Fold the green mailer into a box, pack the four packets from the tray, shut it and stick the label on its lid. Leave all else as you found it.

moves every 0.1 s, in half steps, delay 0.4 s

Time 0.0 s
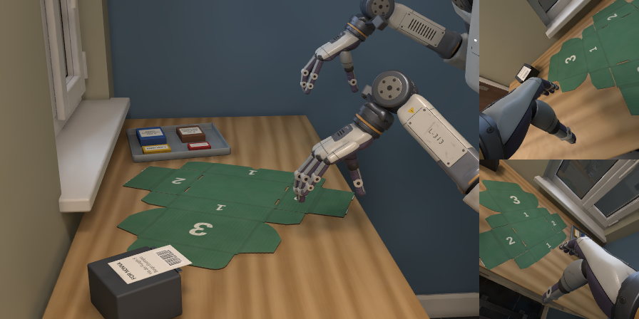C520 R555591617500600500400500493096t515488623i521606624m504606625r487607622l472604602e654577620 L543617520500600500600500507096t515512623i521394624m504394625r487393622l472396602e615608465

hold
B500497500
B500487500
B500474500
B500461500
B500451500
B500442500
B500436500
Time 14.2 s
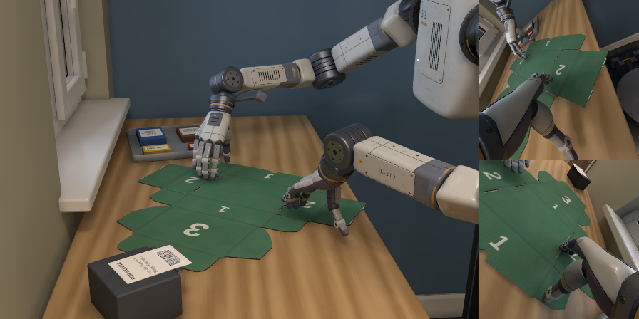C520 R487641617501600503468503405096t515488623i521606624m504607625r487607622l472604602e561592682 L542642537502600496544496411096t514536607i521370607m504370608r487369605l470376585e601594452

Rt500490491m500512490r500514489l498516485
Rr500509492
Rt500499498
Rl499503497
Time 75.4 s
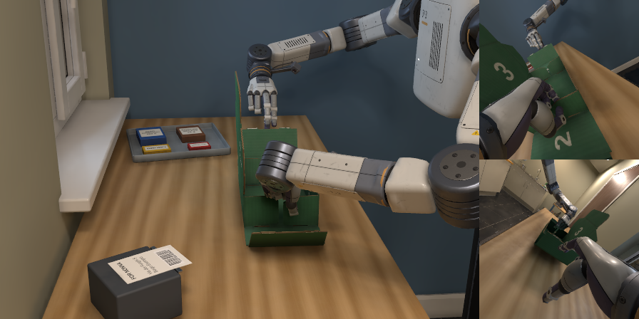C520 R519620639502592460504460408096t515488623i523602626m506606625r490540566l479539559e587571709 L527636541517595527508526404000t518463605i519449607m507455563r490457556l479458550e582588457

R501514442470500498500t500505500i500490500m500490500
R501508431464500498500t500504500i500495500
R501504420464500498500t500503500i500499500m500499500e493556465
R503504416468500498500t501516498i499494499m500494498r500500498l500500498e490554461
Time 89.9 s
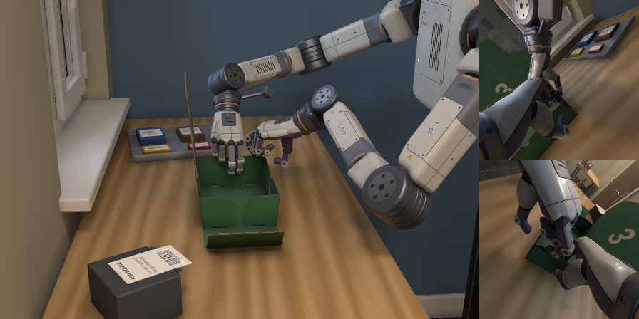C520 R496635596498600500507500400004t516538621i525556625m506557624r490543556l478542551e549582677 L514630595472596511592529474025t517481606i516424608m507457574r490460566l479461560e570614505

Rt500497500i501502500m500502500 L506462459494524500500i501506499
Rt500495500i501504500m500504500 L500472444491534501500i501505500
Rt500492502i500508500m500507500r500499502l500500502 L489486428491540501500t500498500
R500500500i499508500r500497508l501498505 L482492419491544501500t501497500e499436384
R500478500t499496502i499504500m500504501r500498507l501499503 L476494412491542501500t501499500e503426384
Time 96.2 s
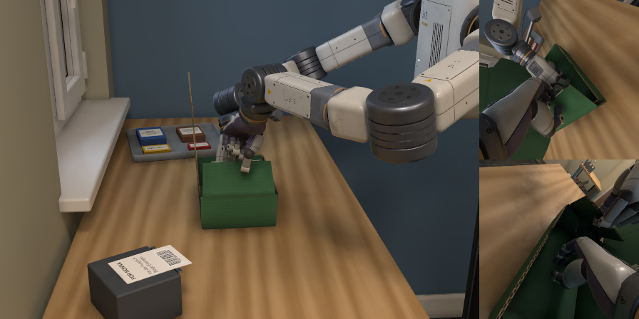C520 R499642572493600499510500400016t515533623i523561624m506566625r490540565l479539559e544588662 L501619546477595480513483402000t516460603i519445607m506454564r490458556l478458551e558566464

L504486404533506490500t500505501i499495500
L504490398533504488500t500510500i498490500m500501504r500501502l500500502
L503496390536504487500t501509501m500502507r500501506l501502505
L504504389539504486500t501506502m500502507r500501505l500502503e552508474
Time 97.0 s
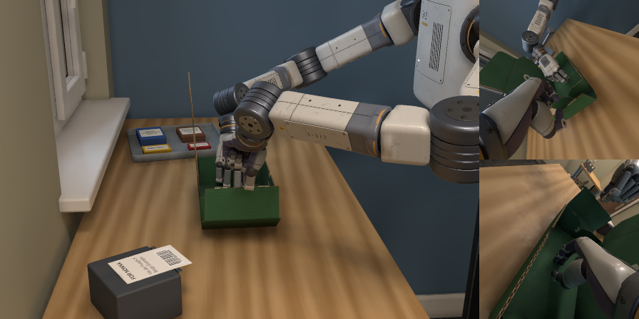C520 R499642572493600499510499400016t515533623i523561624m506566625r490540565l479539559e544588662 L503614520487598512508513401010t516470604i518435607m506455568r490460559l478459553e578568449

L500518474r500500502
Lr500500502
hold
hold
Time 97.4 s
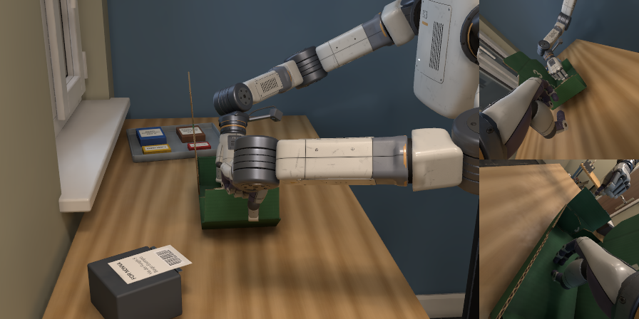C520 R499642572493600499510500400016t515533623i523561624m506565625r490540565l479539559e544588662 L505618501494593536508537407012t517472606i517433607m506456574r490460563l479461558e584572447

hold
hold
L496502500501502498500
L496504498
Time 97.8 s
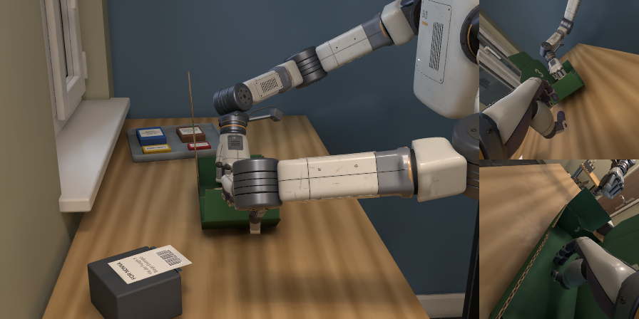C520 R499642572493600499510500400016t515533623i523561624m506566625r490540565l479539559e544587662 L505620498495591540508541409013t517472607i517433607m506456574r490460565l478461560e584573447

hold
hold
hold
Li500500501
Lt501503504i500496506m499500504
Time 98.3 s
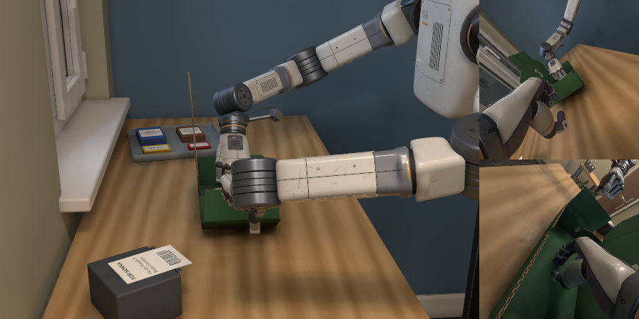C520 R499642572493600499510500400016t515533623i523561624m506565625r490540565l479539559e544587662 L505620498496591541508541409013t517473607i517433607m506456574r490460566l479461560e584573448

Lt501513513i500484515m499497521
Lt501525517i502471516m498475542
Lt498532511i503471509m500452542
Lt499526503i506481501m501444526
Lt498514499i505491499m502466507
Lt498505499m501483500
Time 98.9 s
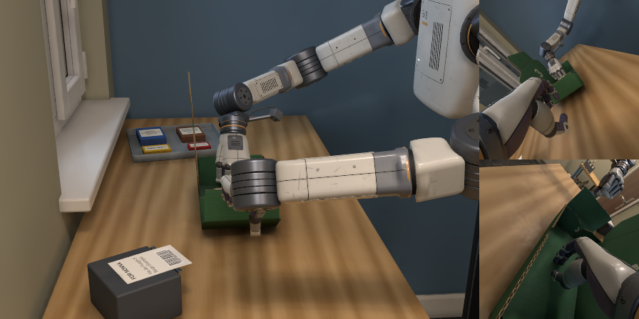C520 R499642572493600499510500400016t515533623i523561624m506565625r490540565l479539559e544587662 L505620498496591541508541409028t518481616i517421620m506456590r490460566l479461560e584574448

hold
L497504503t499494501i500505501m500507500
L495512517506498500500t500488501i500512501m500512500
L492520534513498501500t500486501m500512500
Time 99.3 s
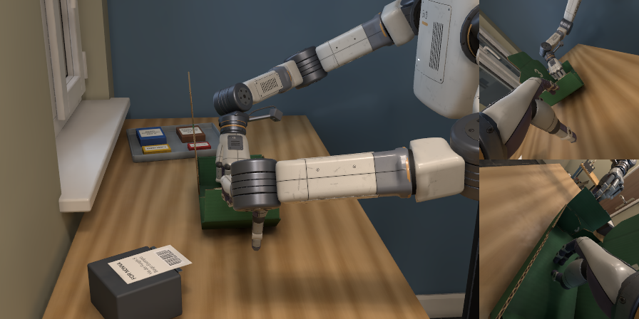C520 R499642572493600499510500400016t515533623i523561624m506565625r490540565l479539559e544587662 L505620498496591541508541409096t516512623i523394624m506399625r490460566l479461560e584574448

L491524546517500501500t500488500i500507499m500512500
L490520550519500501500t500488500i500507499m500512500
L490518554525500502500t500494500i500510499m500506500e490532519
L491514557532500502500t500495500i500509500m500505500
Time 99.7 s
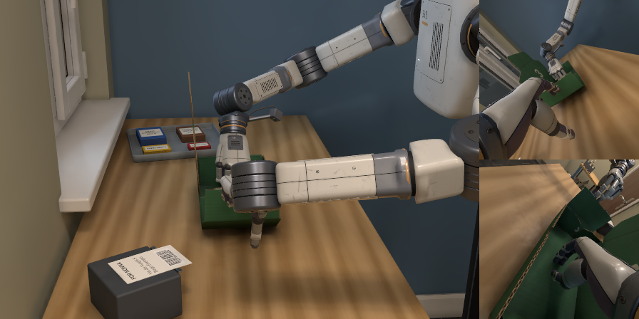C520 R499642572493600499510500400016t515533623i523561624m506565625r490540565l479539559e544587662 L505622500496590543508543410083t515503624i523406627m506405625r490460566l479461560e584574448

L489508567535500504500t500496500e492554534
L487504577535500504500t500498500i500501500m500502500e496570546
L487506581533500503500t501486499i500507500m500507499r500499499l500500498e496576555
L489510578527500503500t502475496i499513498m500513497r500500497l501500497e497572559
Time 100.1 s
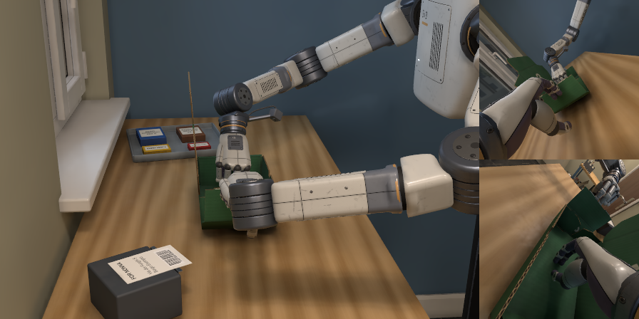C520 R499642572493600499510500400016t515533623i523561624m506565625r490540565l479539559e544588662 L504625511495583556508556417059t515491624i523416625m506417625r490460566l479461560e582580451

L490512565516500503500t500502500i501499500m500499500r500500501l500500501
L492510555506500500500i501493500l500500502
L494508541494500498500i501491501
L494506530488500497500i500497500m500496501
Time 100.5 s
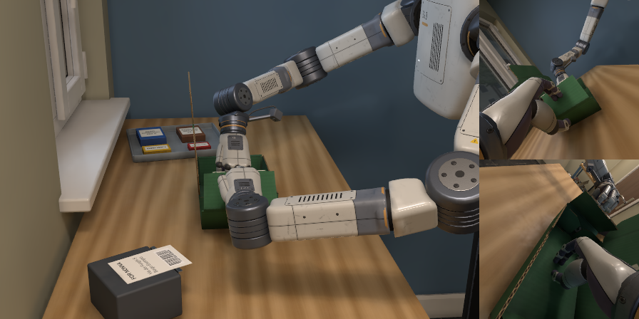C520 R499642572493600499510500400016t515533623i523561624m506565625r490540565l479539559e544588662 L503624524493570572506572431049t515485624i523421625m506421625r490460565l478461559e581592460

L494500526487500499500i500501500
L493494527489500500500i500501500
L493492527486498498500
L494496524476500496500
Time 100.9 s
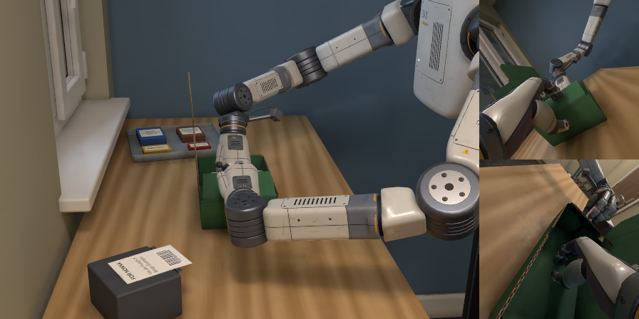C520 R499642572493600499510500400016t515533623i523561624m506565625r490540565l479539559e544588662 L502626536493566575506575434052t515486624i524419625m506420625r490460566l478461560e580599466

L496500520467500497500
L494504519460500496500t500498500m501500500
L495508517457500495500e469452485
L493512517457500495500t500499500
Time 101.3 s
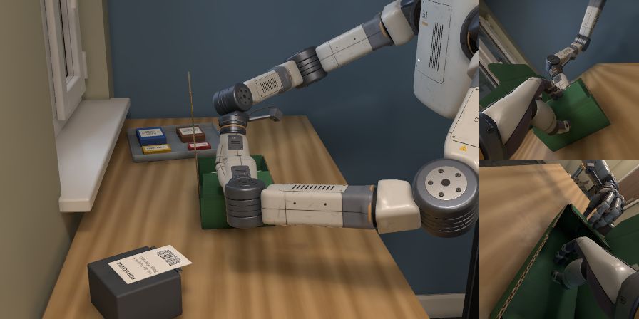C520 R499642572493600499510500400016t515533623i523561624m506565625r490540565l479539559e544588662 L501625541493573568507569428054t515488624i524419625m506419625r490460566l478461560e578597466

L494514515457500495500m500501500
L494516515458500495500
L496512509473500497500t499500500
hold
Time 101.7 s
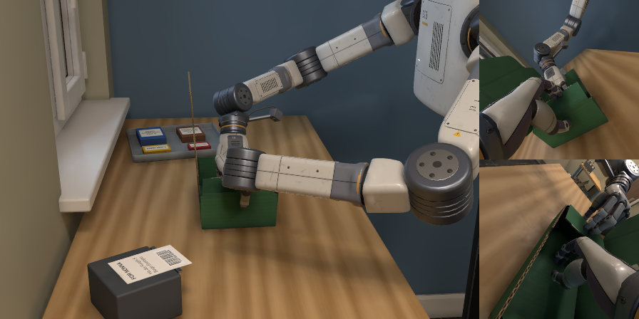C520 R499642572493600499510500400016t515533623i523561624m506565625r490540565l479539559e544588662 L501626543495587550508550414053t515487624i524419625m507419625r490460566l478461560e574590463

L498504499498500499500
Lt500498500
Lm499501500
L495506502496498498500t500499500i500505500
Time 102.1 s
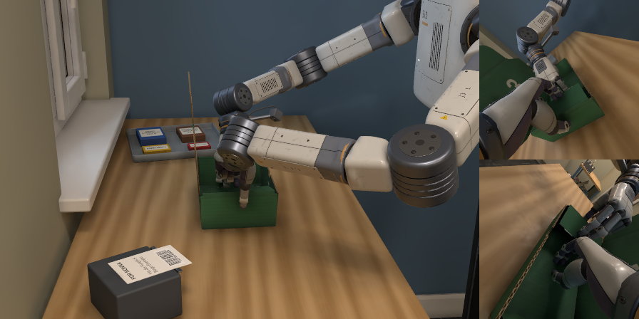C520 R499642572493600499510499400016t515533623i523561624m506566625r490540565l479539559e544588662 L501628545497597525509526404054t515488624i524419625m507419625r490460566l478461560e567583464

L495512507487498499500t501500500m499500500
L495518507484498497500i500505500
L495522502486498498500t500491499i499502499m500504499r500500499l501500499
L495524496t500489499r500500498l501500498
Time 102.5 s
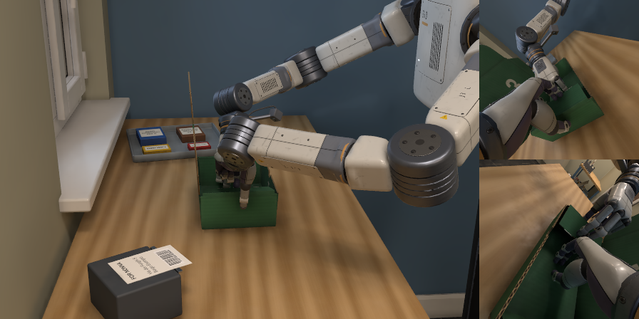C520 R499642572493600499510500400016t515533623i523561624m506566625r490540565l479539559e544588662 L501628545497597525509525404053t515488624i524420625m506419625r490460566l478461560e567583464

L497520492500500500500
L497516492506500500500i500502500m501503500r500499498
L497512492509500499500t500492500i500504500m500504500r500499498l500500499
L498508490511500500500t500492499i500506500m500505499l500500498
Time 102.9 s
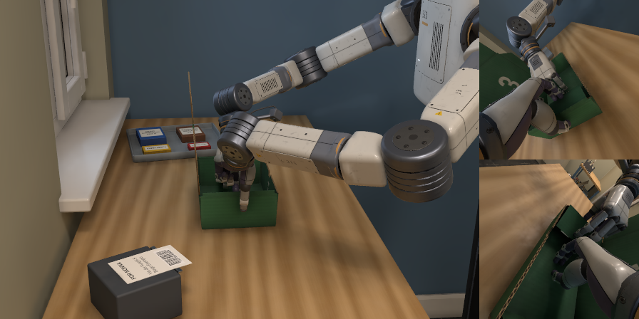C520 R499642572493600499510500400016t515533623i523561624m506565625r490540565l479539559e544588662 L501631545498599516510516402048t515486624i524424625m506422625r490460566l479461559e565582465

L498504490511500500500t500491499i500507500m500505499r500500498
L498504490510500502500t501490498i500507499m500505499
L497504492511500500500t501488498i499507499m500505499
L498502495508500501500t501488498i499507499m500505499l500499499
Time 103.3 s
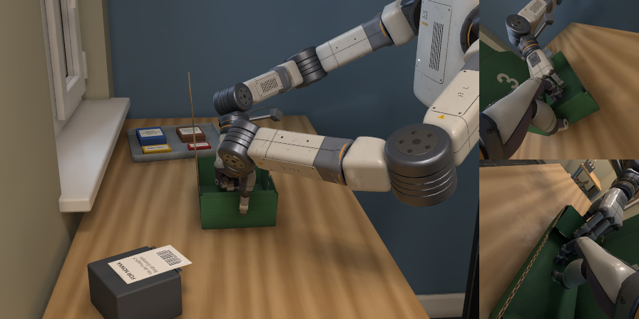C520 R499642572493600499510500400016t515533623i523561624m506565625r490540565l479539559e544588662 L501633544498598519510519402041t515481624i524425625m506424625r490459563l479461557e567583464

L498502499t501488498i499507499m500505499r500499499
L497502503t501487498i500508499m500506500
Lt501486497i500508498m500506499
Lt501485497i499508499m500506499r500500499l500500499
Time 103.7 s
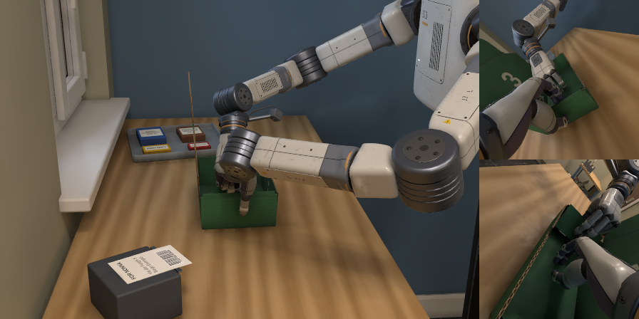C520 R499642572493600499510500400016t515533623i523561624m506565625r490540565l479539559e544588662 L501633542497597526510526404031t515476623i523430625m506429624r490459562l479460556e569585463

L497502503503500499500t501483495i499508498m500506498
L497502503t502481495m500505499
L497502501t502480494i499507498m500505499r500500499
L496502498t502479494i499508498m500506499
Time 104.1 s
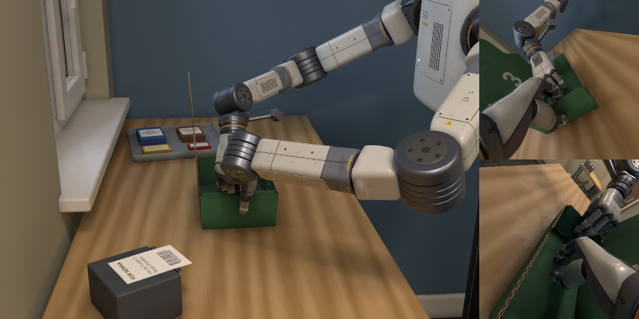C520 R499642572493600499510500400016t515533623i523561624m506565625r490540565l479539559e544588662 L501633542496596527510527404022t515472623i524435624m506435623r490459561l479460555e570585463

L496504498t502478493i499510498m499507498l500500499
L496504498t502477493i499511497m499509497r500499499
Lt503477492i499512496m499510496
Lt503476491i498513495m500511495
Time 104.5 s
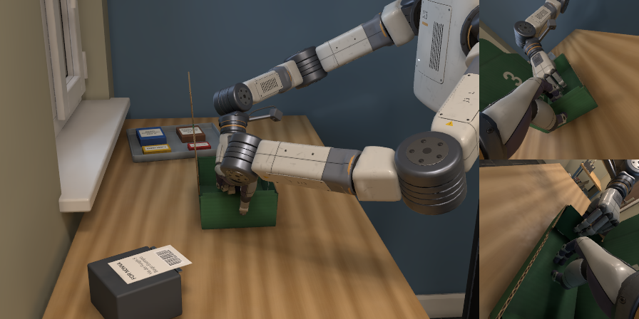C520 R499642572493600499510500400016t515533623i523561624m506565625r490540565l479539559e544588662 L501633541497596527510528404018t515470623i523437624m506437623r490459560l478460554e570585463

Lt503476490r499500499
Lt503475490i498514495m500512495l501499499
Lt503474490m499512495
Rt500495501 Lt503473489i498515495r500499499
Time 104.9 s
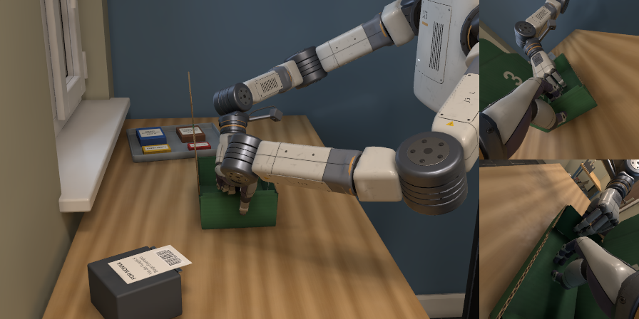C520 R499642572493600499510500400016t515533623i523561624m506565625r490540565l479539559e544588662 L501633541497596528510528404016t515468623i524438625m506437624r490458559l478460553e571586463

R500516504t500493501i501507501m500503500r500500501 L497506501498500499500t503472488m499513494l500500499
R499508502t500490501i501511501m500506500l500500501 L496512498
R500502500t500487501i500513501m500508500 L497516497498500499500t504471487i497516494m499514494r500500499e498496499
R500492500500500500500t500487501i500512501m500507500 L497520497496500498500
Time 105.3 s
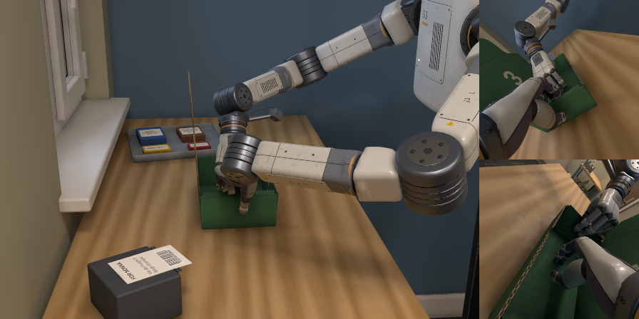C520 R499642572493600499510500400016t515533623i523561624m506565625r490540565l479539559e544588662 L501634541497596527510528404015t515468623i524438625m506438624r490458558l479459553e571586463

R499466497500502500500t500491501i500509501 L498526495494500500500t504470486i497517493m499515493r500500499
R496436498500504500500t500497501i500504501 L498530495492500499500
R496406498498510499500t500501500i500500501 L498534495491498496500t504469485m500513493l500499499
R496396500496518500500t500502500i500498500e486452527 L498538495489498495500
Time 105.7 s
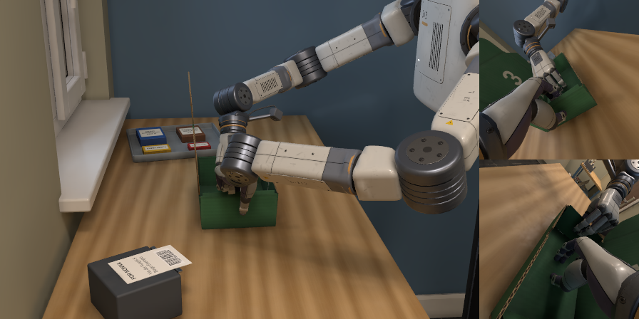C520 R499642573493600500510500400033t515523624i523570625m506572625r490540566l479539559e544587662 L501634540496596526510527404013t515467623i523439625m506438624r490457557l478459552e570585462

R494408500496522500500e491458527 L497540497487498495500
R496434500496524500500 L499542497485498494500
R503466493496530498500 L498544499484498491500
R513486486494536500500 L499546497484500491500
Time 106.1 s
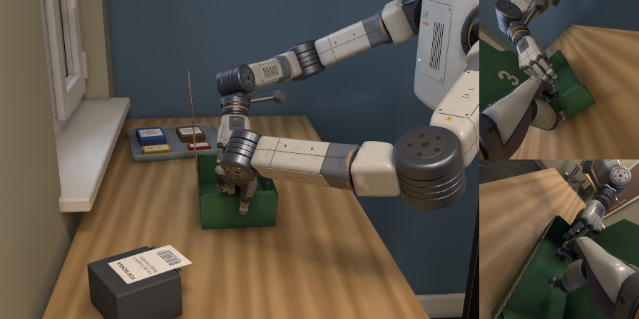C520 R500628572493600499505499400042t515519625i523576626m506575625r490540566l479539560e543583664 L501634540496598521510522403010t515465622i523440624m506440623r490456556l478458551e569583462

R526496474492540499500 L499544497486500492500
R535500469492540499500 L500544496488498493500
R542502463494540500500 L499542497491498492500
R545502460494540500500 L499542497491498492500
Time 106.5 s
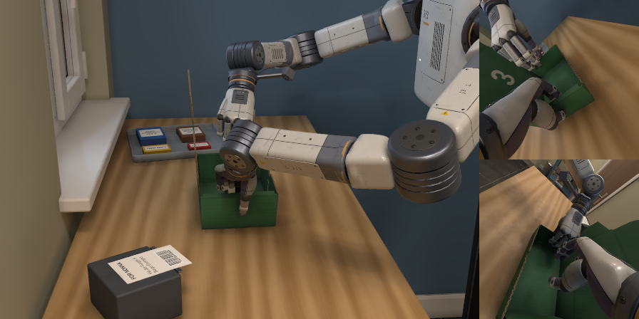C520 R500616572492600497490497401040t515519625i523574625m506575625r490540566l479539560e542577669 L501635540496599513510513401007t516464622i523442624m507442622r490456555l478458550e567581463

R543502460494542500500 Lt503473487i498511495m499508496r500500501
R537502464491542501500
R528504470491542501500
R525506476492542499500
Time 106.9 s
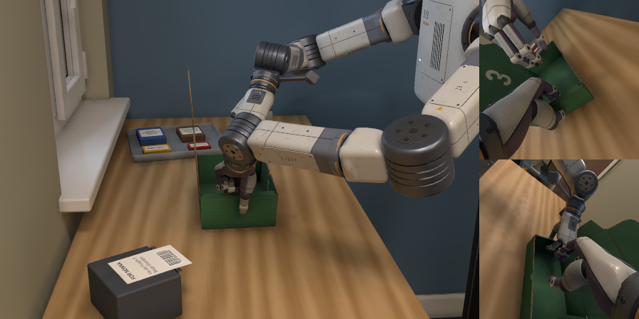C520 R509614566490599495461491408040t515519625i523574625m506575625r490540566l479539560e544580669 L501635540496600504510504401005t516463621i523444623m506443622r490457554l478458550e565580464

R522508479494542500500
R519512480494540500500
R515514480494540500500
R511516479494540500500
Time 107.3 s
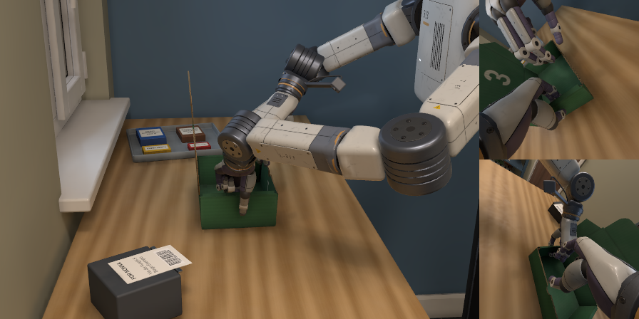C520 R517614559487599492437486424040t515519625i523574625m506575625r490540566l479539560e545588663 L501635540497600502510502401005t516463621i522444623m506443622r490457554l478458550e564579465

R505520472496532500500
R496526464497524501500
R485530459
R480530461e498504464
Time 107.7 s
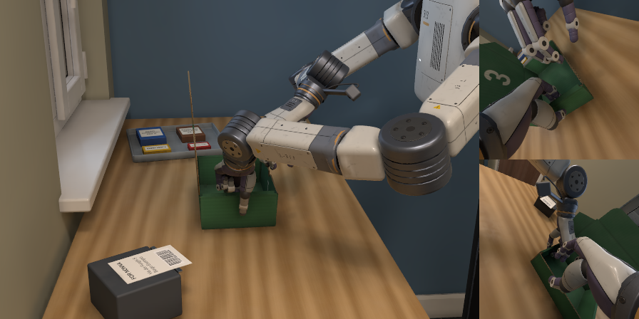C520 R522616555485598491419482444040t515519625i523574625m506575625r490540566l479539560e547596655 L501635540497600502510502400004t516463621i522444623m506444622r490457554l478458550e564579465

R483522473
R488512488
hold
hold
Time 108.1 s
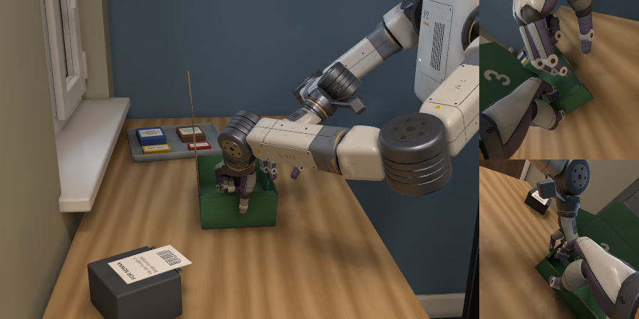C520 R522620549483598492412481457040t515519625i523574625m506575625r490540566l479539560e549601644 L501635540497600502510502400004t516463621i522444623m506444622r490457554l478458550e564579465

hold
hold
hold
R490504498
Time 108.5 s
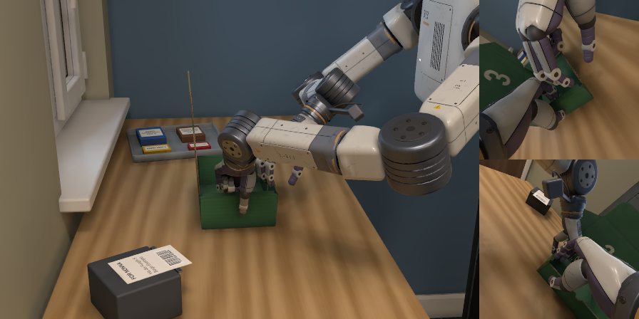C520 R521621546483598492412481457040t515519625i523574625m506575625r490540566l479539560e548601642 L501635540497600502510502400004t516463621i522444623m506444622r490457554l478458550e564579465

R488506497
R486508496
hold
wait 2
R486510496501502498500
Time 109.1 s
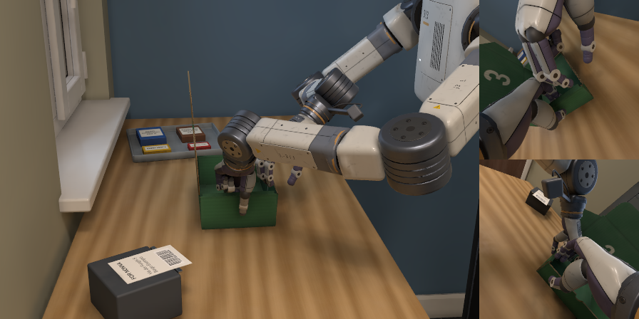C520 R521622546483598492412481457040t515519625i523574625m506575625r490540566l479539560e548601642 L501635540497600502510502400004t516463621i522444623m506444622r490457554l478458550e564579465

R483516495
R484522496
R490526498498502499500
R491526501
R493528501 L500540496i499510496
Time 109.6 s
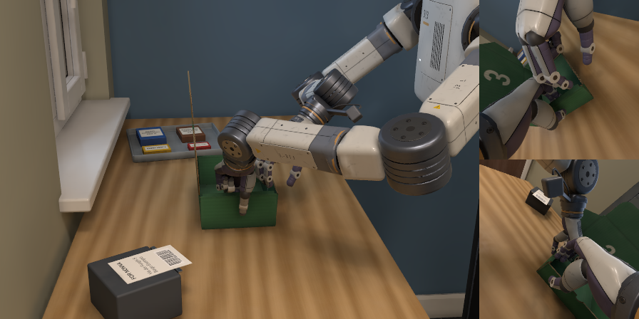C520 R520622546483598492412481457040t515519625i523574625m506575625r490540566l479539560e548601642 L501635540497600502510502400004t516463621i522444623m506444622r490457554l478458550e564579465

R492534503m501500500
R492538503504500495500
R491542505m500499500
R491544505i501500501 Lt503474488
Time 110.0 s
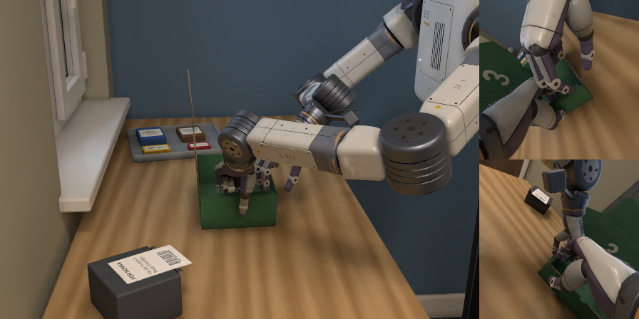C520 R519624545482598490412479458040t515519625i523574625m506575625r490540566l479539560e549602642 L501635540497600501510502401004t516463621i522444623m506444621r490457554l478458550e564579465

R491544505
hold
Rm500501500
Ri501501502
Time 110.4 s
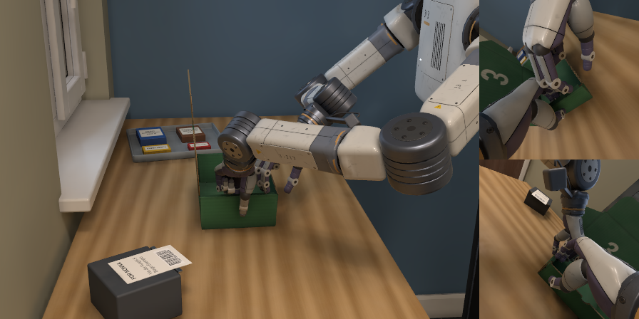C520 R519625545480597489412477458040t515519625i523574624m507574625r490540566l479539560e550603642 L501635539497600501510501401004t516462621i522443623m506443622r490456555l478458551e564579465

hold
hold
R490522502504500495500t500496500i501504502m500503500 L498530499t503478490i499510496m500507496
R493500501501500498500t500484500i501518501m500515500e495494502 L497524501500500496500t501490497i500504499m500503499
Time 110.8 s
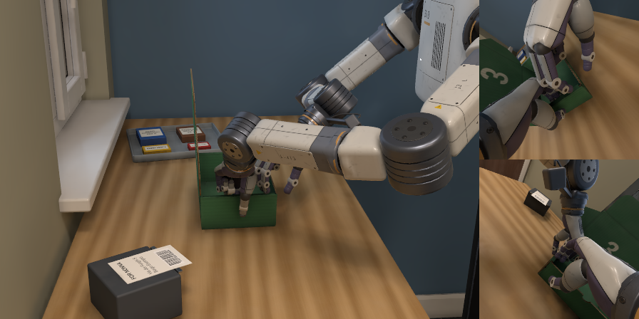C520 R519626545479597488412476458040t515519625i524574624m506574625r490540566l479539560e550604643 L501636539497600501510502401004t516462621i522443624m506443622r490456555l478458551e564579465

R493482510t500477500i501528499m500523500e490488509 L497518501501500498500t500501500i500499500m500499500
R492462523501502498500i499526497m500519500e487482514 L497512501t500502500i500497500m500497500
R488458545501514498500i499508499m500515499e492486518 L499506497500500500500t500503500i500495500m500495500
R480466559501526498500i499498500m499513498e498490521 L502496496t499510502i500490501m500490502r500501502l501502503
